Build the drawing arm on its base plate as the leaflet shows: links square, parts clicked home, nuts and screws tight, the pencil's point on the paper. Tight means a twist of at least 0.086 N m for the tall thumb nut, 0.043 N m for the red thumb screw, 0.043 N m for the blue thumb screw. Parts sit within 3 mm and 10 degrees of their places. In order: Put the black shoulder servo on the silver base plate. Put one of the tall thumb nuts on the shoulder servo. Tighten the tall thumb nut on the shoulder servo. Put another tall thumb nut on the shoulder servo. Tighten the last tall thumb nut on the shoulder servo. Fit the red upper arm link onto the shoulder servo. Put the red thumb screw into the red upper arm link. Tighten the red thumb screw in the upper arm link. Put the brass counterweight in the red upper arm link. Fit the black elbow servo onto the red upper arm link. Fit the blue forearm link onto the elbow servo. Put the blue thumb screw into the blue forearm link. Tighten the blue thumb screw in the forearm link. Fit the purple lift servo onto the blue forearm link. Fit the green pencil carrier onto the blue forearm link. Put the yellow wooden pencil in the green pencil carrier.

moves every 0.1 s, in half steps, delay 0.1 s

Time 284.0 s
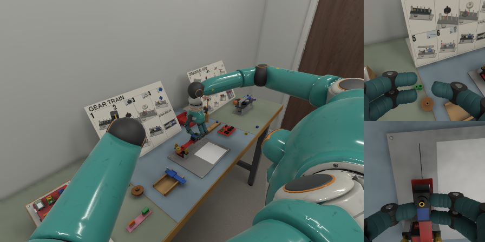C531 R515629430501600499574499433014t500482629i512513630m488514630e587561449 L454587363465564569589500545016t500517630i512484631m488484630e478551248

hold
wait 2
R498502499
R501506498
R501510498499500502500
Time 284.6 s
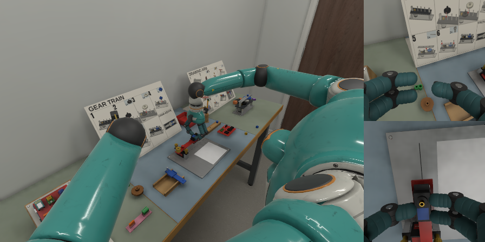C531 R515630430500600499574499433014t500482629i512513630m488514630e587562449 L454587363465564569589500545016t500517630i512484631m488484630e478551248

R500512500
R500510500500500503500
R500508500
R500506500
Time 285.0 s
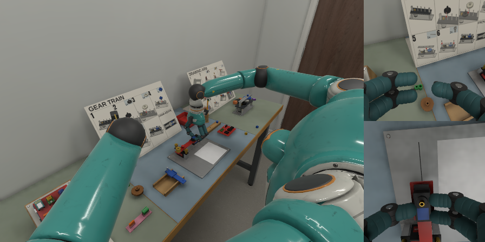C531 R515632430498600498574500433014t500482629i512513630m488514630e588563450 L454587363465564569589500545016t500517630i512484631m488484630e478551248

hold
hold
R500508500
R500514500
R500518500
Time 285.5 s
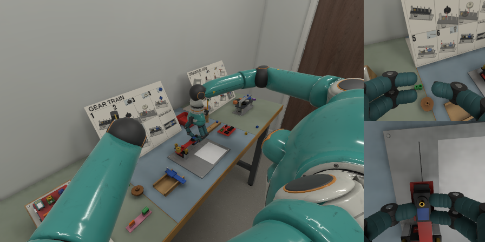C531 R515632430498600498574500433014t500482629i512513630m488514630e588563450 L454587362465564569589500545016t500517630i512484631m488484630e478551248

R500522500498500499500
R500526500
R500528500
R500532500
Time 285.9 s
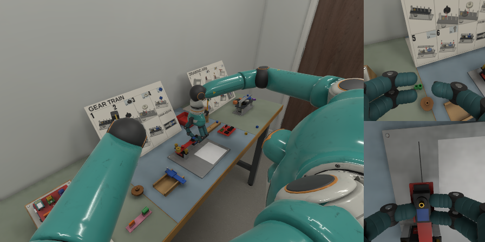C531 R515633430498600498575500433014t500482628i512513629m488514629e588564450 L454587362465564569589500545016t500517630i512484631m488484630e478552248

R500536500
R500538500
R497502503500500500500 L496502502
R499502502
